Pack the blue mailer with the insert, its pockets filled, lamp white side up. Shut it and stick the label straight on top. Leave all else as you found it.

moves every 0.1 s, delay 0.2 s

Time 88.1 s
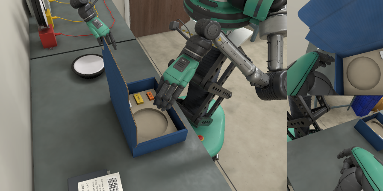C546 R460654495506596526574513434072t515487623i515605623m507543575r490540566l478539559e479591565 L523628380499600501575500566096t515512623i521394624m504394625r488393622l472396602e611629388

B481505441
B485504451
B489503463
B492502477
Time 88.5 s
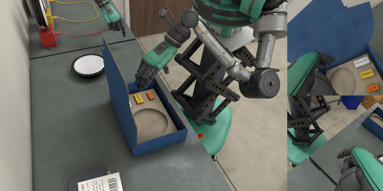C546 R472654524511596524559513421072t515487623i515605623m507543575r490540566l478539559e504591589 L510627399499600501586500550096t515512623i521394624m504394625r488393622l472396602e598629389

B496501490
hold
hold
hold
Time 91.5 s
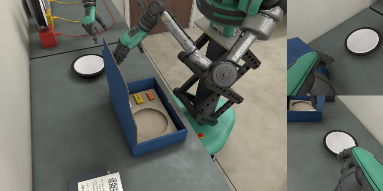C546 R450650499539592493467507406072t515487623i515605623m507543575r490540566l478539559e502598579 L487639445498599512590497543096t515512623i521394624m504394625r488393622l472396602e574634409

R477501470497528501500 L453520502501497502500e478484509
R476503473496528500500 L453519493501497503500e482488513
R477506477496526500500 L455518485501497503500
R479505480496523500500 L460515481500497503500
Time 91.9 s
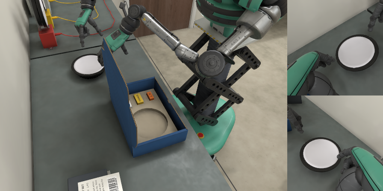C546 R441649487531592477434504425072t515487623i515605623m507543575r490540566l478539559e500598577 L469647450497599512589497546096t515512623i521394624m504394625r488393622l472396602e563627413

R483505485497518501500 L469512481
R488504490498513501500 L479508485500498502500
R494503496 L489503491
hold
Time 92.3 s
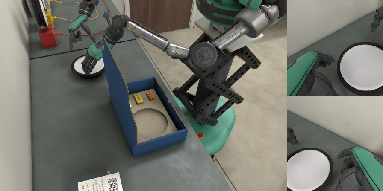C546 R432652479522591464415500447072t515487623i515605623m507543575r490540566l478539559e498598572 L454652444495599512588499548096t515512623i521394624m504394625r488393622l472396602e557623418

R500500500500501500500
R501499500
L500500499
hold
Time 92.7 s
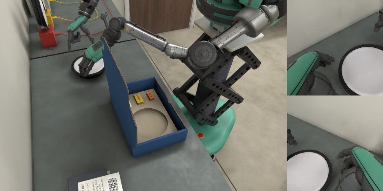C546 R431652478521591463413500451072t515487623i515605623m507543575r490540566l478539559e498599571 L452653442493599512587500549096t515512623i521394624m504394625r488393622l472396602e556622419

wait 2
Lm500503500
Li498500500m500520498r500513502l500503502
Li496500500m500547483r500546492l502524507
Li495500500m502556459r502561468l506556494
Lm502540454r503550450l507561465
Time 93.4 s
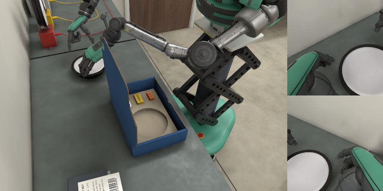C546 R431652478521591463413500451072t515487623i515605623m507543575r490540566l478539559e498599571 L452653442493599512587500549096t515512623i521394624m504400625r488396622l472396603e556622419

Li498500500m502516467r502522454l505538452
Lr501504475l501510466
Lm500500496r500500491l500500488
R500500500 Lr500500497l501500498
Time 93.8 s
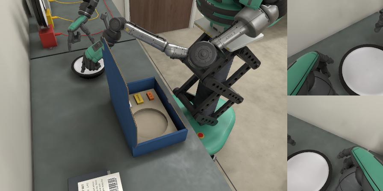C546 R431652478521591463413500451072t515487623i515605623m507543575r490540566l478539559e498599571 L452653442493599512587500549071t515512623i516396624m506456579r490460576l479462575e556622419

Lm500500499l501500498
hold
Ll500500498
hold
Ll500500499
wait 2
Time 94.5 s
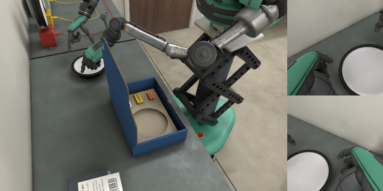C546 R431652478521591463413500451072t515487623i515605623m507543575r490540566l478539559e498599571 L452653442493599512587500549072t515512623i516394624m506456574r490460566l479461560e556622419

hold
R500509500 L499507499
R500519499 L498515498
R501527498 L498521498
R500526498e499507494 L498522500
R503522496 L497519503
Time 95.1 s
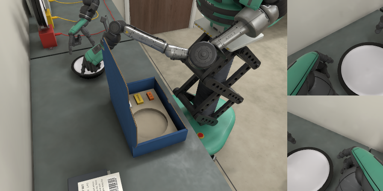C546 R431657478521591463413500451072t515487623i515605623m507543575r490540566l478539559e498600571 L451657442493599512587500549072t515512623i516394624m506456574r490460566l479461560e556622420

R504515493 L496514507
R505508491 L495507508
R505502492 L496502509
R504499493 L496499508e495494503
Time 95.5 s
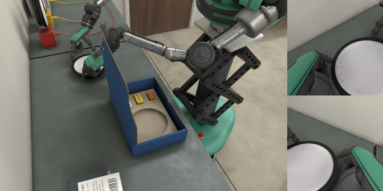C546 R432665476521591463413500451072t515487623i515605623m507543575r490540566l478539559e498603568 L450664443493599512587500549072t515512623i515394624m506456574r490460566l479461560e556624422

R504499493 L497500507e496493500
R504500493t503502501i501500501 L497500506e496493500
R504499493t505503501 L498500507t504499500i503502501e497495500
Rt506504502i503497502 Lt506499501
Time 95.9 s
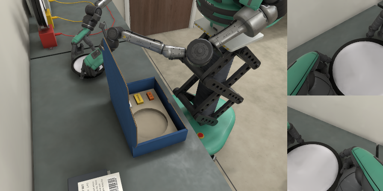C546 R433666474521591463413500451074t511486622i513607622m507543575r490540566l478539559e498603567 L448664445493599512587500550073t511513622i513393623m506456574r490460566l479461560e554622423

R503500495t508505502i504495502 Li505503502
L498499505t507499501
Rt509506502i505494502 Lt508497501i506504502
Rt510507503i506494503 Lt509497502i506505503
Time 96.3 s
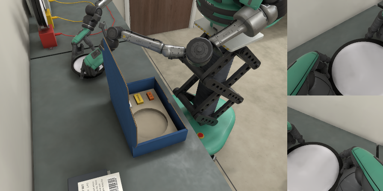C546 R434666474520591463413500451076t511485621i513608622m507543575r490540566l478539559e498603567 L448664445493599512587500550074t511514622i512392622m506456574r490460566l479461560e554621423

Rt510507503 Lt510496502i507505503
Rt510508503i506492503
Rt510509503i505490504 Lt510496502
Rt510510503i505489504 Lt510495502i506505502
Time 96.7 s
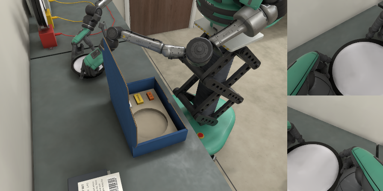C546 R433666474520591463412500452076t513485622i514609622m507543575r490540566l478539559e498603567 L448664445493599512586500550074t512514622i514393623m506456574r490460566l479461560e553621423

R504497493t510510503i505488504 L499497507t510494502
R505493493t510511503i505486504 L499493507t511494502i506505502
R506486493t510510503i505486504 L499486507t511494502
R508477494t510509502i505485504 L501477508t511494502i506505502
R513470495t510508502 L506469509
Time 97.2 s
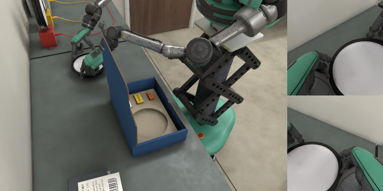C546 R433665474520591463412500452075t514485622i514607623m507543575r490540566l478539559e498603567 L448663445494599512587500550073t514514622i515394623m506456574r490460566l479461560e554621423

R520464497t510507502 L513463511t511493502
R530465499t510505501i506485504 L522464514
R539470502 L532469517t512493502e511504484
R547479503 L540478518i505507502
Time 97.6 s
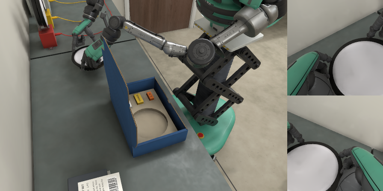C546 R437653475520591463412500452074t515486622i514606623m507543575r490540566l478539559e498599572 L452652446493599512587500550072t514513623i516394623m506456574r490460566l479461560e554620420

R551486503t511505501i506485505 L544486517501502500500i505508503
R553492499t510505501e511492519 L545491513i504509503
R553494490t509505501 L545493504i504511503
R551494479t508506501 L543494494t511493502i504512503
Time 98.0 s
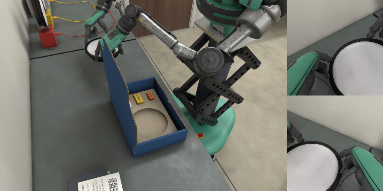C546 R454646479519591463412500453074t515486622i515607623m507543575r490540566l478539559e504595583 L469644450493599512587500549072t514513623i516394623m506456574r490460566l479461560e561624412

R548495470t507506501 L540495484t510492502i505512504
R544495462t506506501 L535496476t510493502i505512504e530502473
R539495457t504506501 L531496470t509493501
R535495454t506506501 L527496467t509494501i506512503
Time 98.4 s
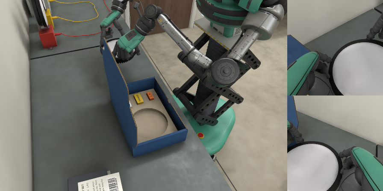C546 R472644473519591463412500453074t514486622i515607623m507543575r490540566l478539559e505594586 L486643444493599512587500549072t514514622i514397624m506456574r490460566l479461560e572628403

R532495452t504506502e481507459 L524496465
R530495451t506506502 L521496463t507495501
R529495450499498500500t507506502i507484505 L520496462t505495501
R528496450 L519496461t504495501
